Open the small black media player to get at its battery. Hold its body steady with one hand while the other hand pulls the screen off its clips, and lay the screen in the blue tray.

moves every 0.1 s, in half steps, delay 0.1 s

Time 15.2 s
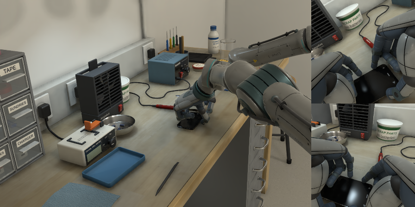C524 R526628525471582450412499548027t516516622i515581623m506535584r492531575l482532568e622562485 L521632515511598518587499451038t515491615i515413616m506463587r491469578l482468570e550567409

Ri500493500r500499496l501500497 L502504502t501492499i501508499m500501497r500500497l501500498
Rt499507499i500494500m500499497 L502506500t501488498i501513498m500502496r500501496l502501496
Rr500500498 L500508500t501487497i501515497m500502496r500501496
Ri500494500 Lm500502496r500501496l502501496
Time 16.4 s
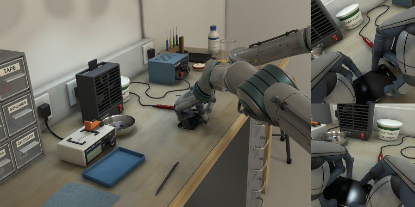C524 R527628525471582450412499548018t517520622i516574623m506533576r492530569l483531562e622562485 L521632515511598518587500452028t515485612i515418613m506467577r492471570l483469562e550568409

Rt500514497i500489499m500499497r499500496l501500498 Lm500500502r500499501l500500503
Rt500515496i501487498m500499497 Lm500500503r500499502
Rr500500497l501500499 L502504500t499498500m500499503l500500503
Rm500500498l501500499 Lr500500501l501499503
hold
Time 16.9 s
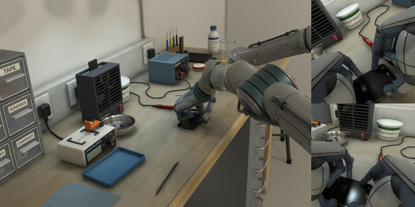C524 R526628525472582450412499548018t517521621i516574623m507532572r492529565l483531558e622562485 L521632515511598518587500451028t515485611i515418613m506466581r492470573l482469565e550567409

L500504502m500500501
Ll500500501
Li501504499
L500502502
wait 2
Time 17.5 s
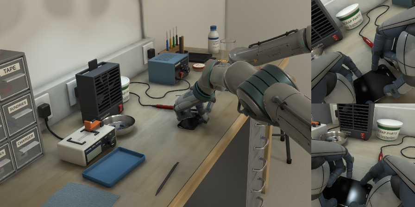C524 R526628525472582450412499548018t517521621i516575623m507533571r492529564l483531557e622562485 L521632515511598518587500451028t515485611i516419613m506465582r492470574l482469566e550568409

L502504500
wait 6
L500502502
hold
hold
Lt500498499
hold
hold
Li500504499
hold
hold
hold
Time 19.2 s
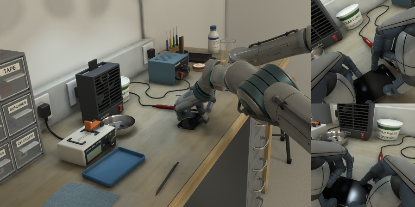C524 R526628525472582450412499548018t517521621i516575623m507533571r492529564l483531557e622562485 L522632515511598518587500451027t515484611i515419612m506465582r492470574l482469566e550567409

hold
hold
hold
hold
hold
hold
hold
hold
hold
Lt501498500
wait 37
L500504500504500498500
L500504500511500495500
L498504500513500491500
L498506500515500489500
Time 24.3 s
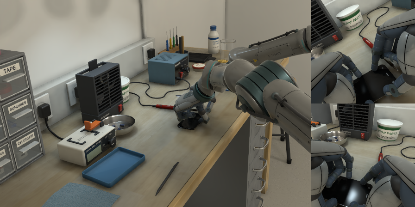C524 R526628525472582450412499548018t517521621i516575623m507533571r492529564l483531557e622562485 L522632515512597522587500451027t515484611i515419612m506465582r492470574l482469566e549565408

L500506500517500490500
L500506498517500492500
L500506500511500493500
L500506500504500496500
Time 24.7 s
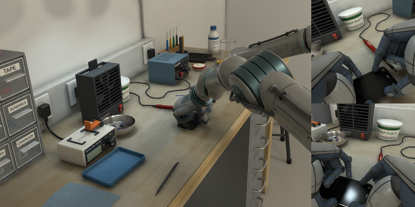C524 R526628525472582450412499548018t517521621i516575623m507533571r492529564l483531557e622562485 L521632515518592534587500451027t515484611i515419612m506465582r492470574l482469566e545559406

hold
hold
Lt499499499
L500504502494500503500
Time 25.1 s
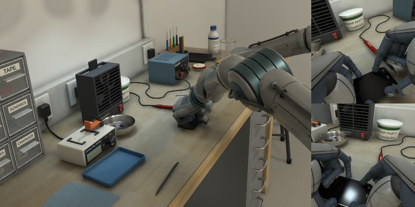C524 R527628525472582450412499548018t517521621i516575623m507533571r492529564l483531557e622562485 L521632515520591536587500451027t516484611i515419612m506465582r492470574l482469566e545558405

L502504504485500507500
L502506504483500508500t499498500i500504499
L502506502483500508500
L502506502483500508500
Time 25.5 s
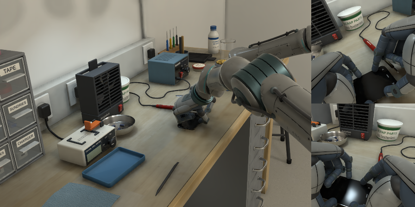C524 R526628525472582450412499548018t517521621i516575623m507533571r492529564l483531557e622562485 L521632515515595527587500451027t515485610i515420611m506465582r492470574l482469566e547562407

L502506502485500509500
L500506502489500505500t500498500
hold
R498506502
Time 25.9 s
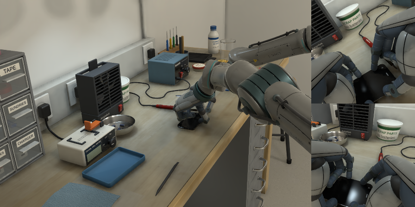C524 R526628525472582450412499548018t517521621i517575623m507533571r492529564l483531557e622562485 L522632515511598518587500451027t515485610i515420611m506465582r492470574l482469566e550567409

hold
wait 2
L500506500504500498500
L500506500511500493500
L500506500515500491500
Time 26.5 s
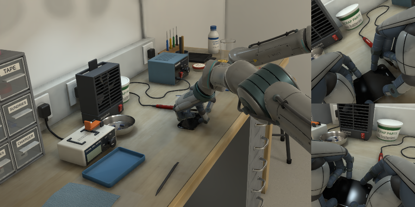C524 R526628525472582450412499548018t517521621i517575623m507533571r492529564l483531557e622563485 L522632515511597520587500451027t515485610i515420611m506465582r492470574l482469566e550566409

L500506498515500491500
L500508498515500489500
R498506502500502500500 L500506500515500489500
L500506500511500493500t500498499
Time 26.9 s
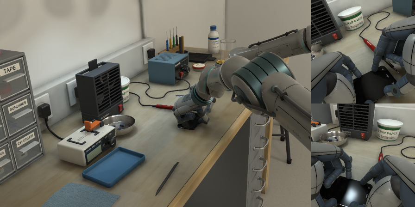C524 R526628525472582450412499548018t517521621i517575623m507533571r492529564l483531557e622563485 L522632515517594531588500452027t515484610i515420611m506465582r492470574l482469566e546560406

hold
hold
hold
Lt500497500i501505499
L500506500496500502500t500496499i501506498
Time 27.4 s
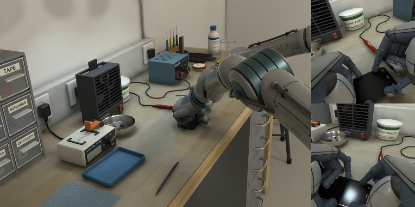C524 R526628525472582450413499549018t517521621i517574623m507533571r492529564l483531557e622562485 L521632515520591536588500452027t515484609i515420611m506465582r492470574l482469566e545558406

L502506502489500505500t500495499i501507498m500500499l501500500
L502506502485500507500t500494499i500507499r500500498
L502506502483500508500t500493498i500507498
L502506502483500508500t501492498i501508498m500500499l501500499
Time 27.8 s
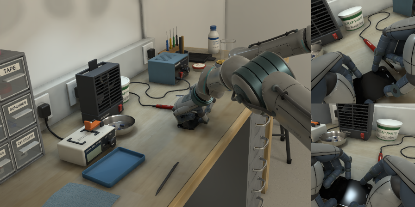C524 R526628525471582450413499549018t517521621i517574623m507533571r492529564l483531557e622562485 L521632515516594529588500452025t515484609i516422610m506465582r492470573l482469566e547561407

L500508502483500508500i501509498
L500508502485500507500t500491498i501510498m500501499r500501498
Lt500490498i501511498m500501499
Lt500489497i501511497
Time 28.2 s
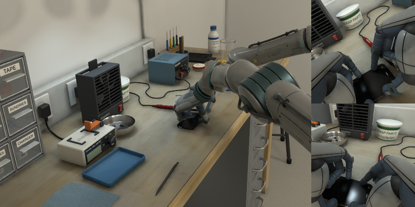C524 R526628525471582450413499549018t517521621i517575623m507533571r492529564l483531557e622562485 L522632515510598519588500452025t516484609i516421609m506466580r492470572l483469565e550566409

Lt500488497i501512497m500500499r499500498l501500500
Lt500487497i501513497m500500499
Li502514496l501500499
Lt501486496i502515496m500500499r500500498
hold
Lt501484496i502516495m500500498r500500498
Lt501483496i502517495r500500498
hold
Lt501482495i503519494r500500498l501500499
hold
Lt501480494i503520493m500501499r500500498
hold
Lt501479493i503522492m500501499r500500498
hold
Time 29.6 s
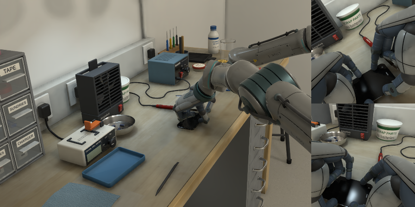C524 R526628525471582450413499549018t517521621i517575623m507533571r492529564l483531557e622562485 L521632515510598519588500452024t516484609i516421609m506467576r492470569l483469562e551567410

Lt501477493i503523491m500500499r499500497l501500499
hold
Lt502476492i504525490m500500499
hold
Lt502474491i504526489m500500499r500500498
hold
Lt502473490i504528488m500500498l501500500
hold
Lt502472489i505529487r500500497l501499499
hold
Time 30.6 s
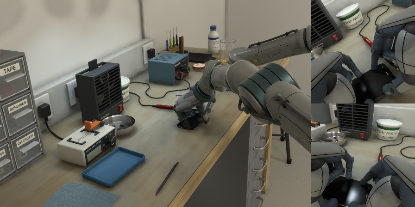C524 R526628525471582451413499549018t517521621i516575623m507533571r492529564l483531557e622562485 L521632515510598519588500452024t516483609i517421609m507467573r492471567l483470560e551567410

R500506500 Lt502471489i504530486m500500499
Lt501470488i502531485
Li496532484
Lt503470488i493532483m500500499r499500498l501500500
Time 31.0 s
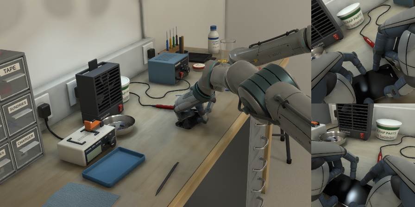C524 R526628525471582451413499549018t518520622i516574623m507533571r492529564l483531557e623562485 L522632516510598519588500452022t514482609i524421610m507467572r492471565l483469559e551567410

Lt507470487i500534482
L498508498502500498500
L498508498507500495500t508468486i502535481m500500499l501500500
L496508498511500491500
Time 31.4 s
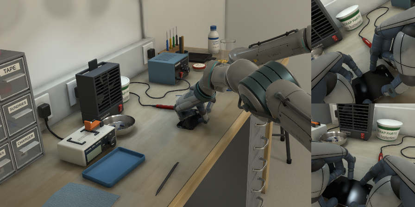C524 R526628525471582450413499549018t517521621i517574623m507533571r492529564l483531557e622562485 L522632516511597521587501451023t514482609i518421609m507467572r492471565l483469558e550566409

L496508498515498489500
L496508498515498489500t508466485m500500499l501500499
L498508498515498489500
L498506498511498489500
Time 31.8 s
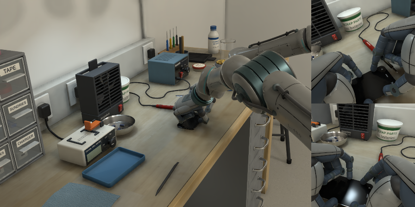C524 R526628525471582450413499548017t516521621i517575623m507533571r492529564l483531557e622562485 L522632515517593532587501451023t515483609i518421609m507467571r492471564l483469557e547560407

hold
hold
hold
L500506502494498501500
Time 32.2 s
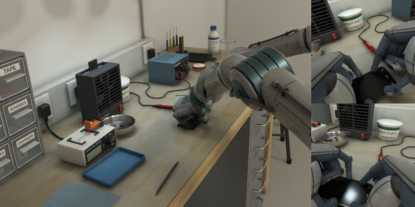C524 R526628525472582450413499548017t516521621i517575623m507533571r492529564l483531557e622562485 L522632515520591535587500451023t516483610i517421609m507467570r492471564l483469557e546558406

L500506502487498507500
L500506502483498508500
L498506502483498508500
L498506502483498508500
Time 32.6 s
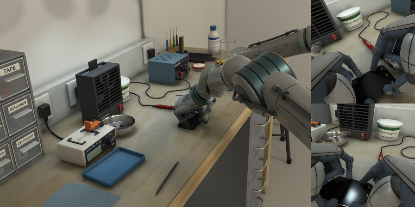C524 R526628525472582450413499548017t516522621i517575623m507533571r492529564l483531557e622562485 L522632515515595527587500450024t517483610i517422609m507467570r492471564l483469557e547561407

L498506502483496506500
L498506502489496505500
L498506500496498502500
hold
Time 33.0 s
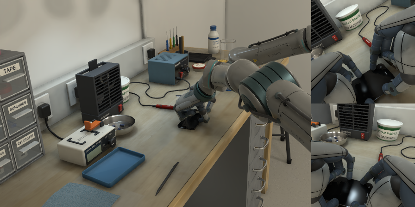C524 R526628525471582450412499548017t515522621i517576623m507533571r492529564l483531557e622562485 L522632515510598519587500451024t517483610i517422609m507467570r492471564l483469557e551566409

hold
hold
L498506500503498494500
L496506500509498489500
L496506500512498485500i506534483r500500499
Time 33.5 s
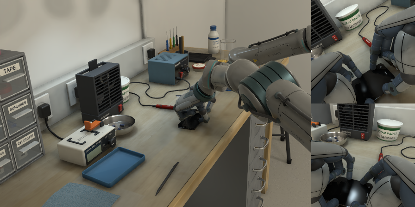C524 R526628525471582450412499548017t515522621i517576623m507533571r492529564l483531557e622562485 L522632515512597520587500451024t517483610i517422609m507467570r492471564l483469557e550566409

L496506500512500483500
L498504498512500483500
L498506498512498483500t505465482i506532485
hold
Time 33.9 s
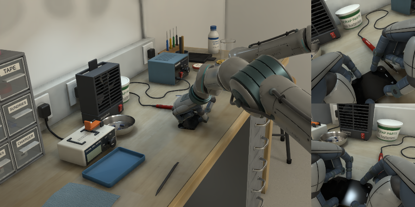C524 R526628525472582450412499548017t516522621i517576623m507533571r492529564l483531557e622562485 L522632515521593529587496450023t517483611i516423608m507467570r492471564l483469557e545562406

hold
hold
R500502502500500500500
L500506500
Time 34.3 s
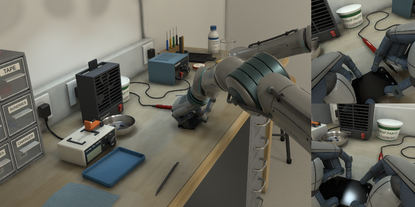C524 R526628525472582450412500548016t516523621i517576623m507533571r492529564l483531557e622562485 L521632515524591532587495450023t517483611i517423608m507467570r492471564l483469557e544560405

hold
hold
R500502502500500500500
hold
hold
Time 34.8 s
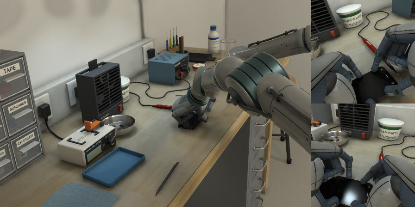C524 R526628525473582449412500547016t516523621i517576623m507533571r492529564l483531557e622562485 L521632515524591532587494450023t518483611i517423608m507467570r492471564l483469557e544560405

hold
Rt500512498i500486499m500500499 Lt503467482i504530487
R500504502t500506499i500491500m500500503r499500502l500500502 Lt502472486i503526491m500501499r500501498
R498508502502502502500t499496500i499500500m500502509r499500503l500500505 L502504502500500496500t500478489i498521493l500500499
Rt498491501i499508500m499502512r499501510l500500510 Lt501485493i493518494
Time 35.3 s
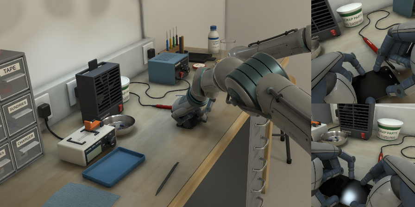C524 R527628525473582450412500548017t517522621i516575623m507532571r492529565l483531558e622562485 L521632515525591532587494451022t518481610i525421610m507467570r492471564l483469556e544561405

R498508500t497489501i499510500m499502508r500501507l500501510 Lt504489495i497513497
Rt496487501r500501504 Lt504491496i499510498l501500501
R498508498500500500500t496487501i500502500m500501503r500501503l500502505 Lt504491496i499507499
R498504500t497493500m500501503r500501503l500501502 Lt502492497i499506499r499499500
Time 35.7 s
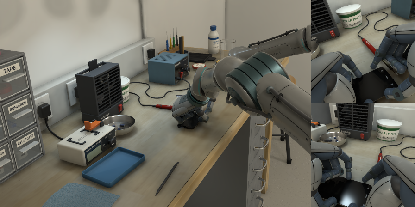C524 R526628525472582450412499548030t517514622i515583623m506535582r492530574l482531568e622562485 L522632516525591533586494450023t517483608i516422609m507468569r492472562l482469555e544560405

Rt500501500m500501503r500501503l501501502 Lt501493499
Rm500501503 Lt500494499i499505499
R500500502t501503500
R500496502 L498506498t501494499i500504500
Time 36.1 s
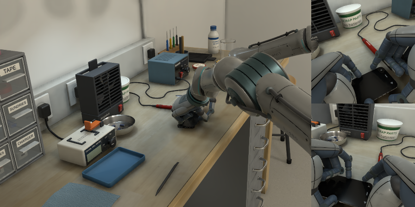C524 R526628525471582451413499549035t514510622i515584623m506536585r492531578l482532570e622562485 L522632516526591533586494450024t517483608i516422609m507468569r492471563l482469556e544560405

R500494502 L498504498t501493498i500505498
R502490504 L500500498
R505484511 L500496500
R512474525 L498486500t500495498
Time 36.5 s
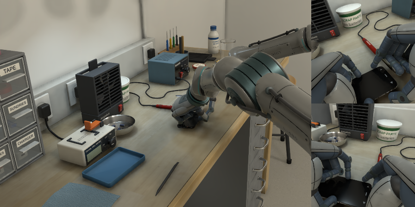C524 R527627525472582450413499548034t515511622i515583623m506536587r492532578l482532570e623562485 L522632515526591533587493450023t517483607i516421608m507468569r492471563l482469556e544560405

R520470538 L498476500
R526468545 L500470500t500494498i501507497
R526470545 L500470500
R515484526 L498480500
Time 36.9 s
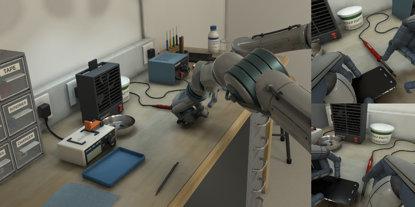C524 R531621533471582451413499549034t515511622i515583623m506536587r492532578l482532570e623563485 L522627515526591532587493451023t517482607i516420608m507468569r492471563l482469556e543558404

R505494509
L500500500
hold
hold
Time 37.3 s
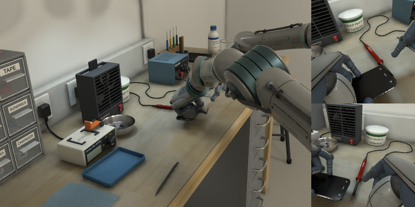C524 R533618536471582450413499549034t515511622i515583623m506536587r492532578l482532570e622565485 L522625515526591532587493451023t517482607i516420607m507468569r492471563l482469556e543557404

Lt499495499
R496502496i500499500 L500504500500500502500
R493502491500498500500t500505499i500494500m500499498r500499498l501500499 L500512500502500504500
R490504483t500501500i500499500m500501500r499500500l500500501 L502520498504500504500
R485506474500496500500t500506500i500495500m500500499r500499498l500500499 L504522498503500506500
